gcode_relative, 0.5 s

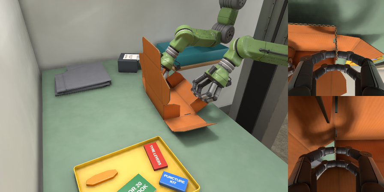R 501 -96 66, 62 1 -79, -2 100 0, 0, tips 19 -8 130, 18 6 130, -18 6 130, -18 -6 130. L 386 127 83, 67 2 -75, -3 100 0, 0, tips 18 8 130, 18 -7 131, -18 -6 130, -18 6 130. Base. Camera 806 719 540, -26 -80 -54, -95 32 0

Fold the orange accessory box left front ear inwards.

T1 G91 G1 X-0.3 Y-0.1 Z0.2
T2 G91 G1 X17.0 Y0.1 Z-4.8 A0.3 B-1.6 C-0.9 S0.0
